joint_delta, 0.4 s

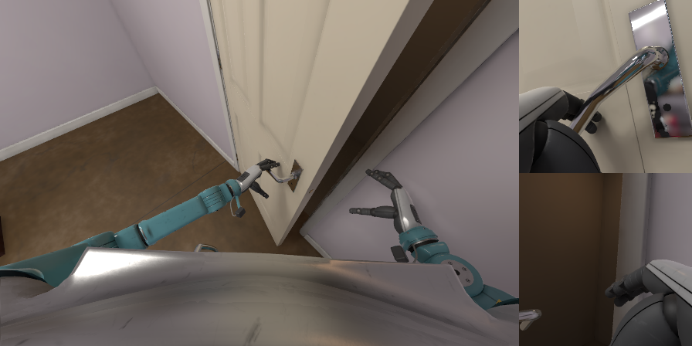R joints -54 55 3 137 -67 -27 147, 320 -273 1046, 60 51 -62, 80 -40 45, 96, tips 15 -12 123, 21 106 124, 4 106 125. L joints 17 27 -56 93 -1 -2 60, 409 -25 930, 18 -72 -67, -80 29 -53, 96, tips 15 12 123, 19 -112 121, 4 -106 125. Torso joints 442. Camera 99 5 1484, 52 2 -85, 4 -100 0

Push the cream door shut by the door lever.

R496498505500495503505500 L603340442310524512503492t500500500i504516505
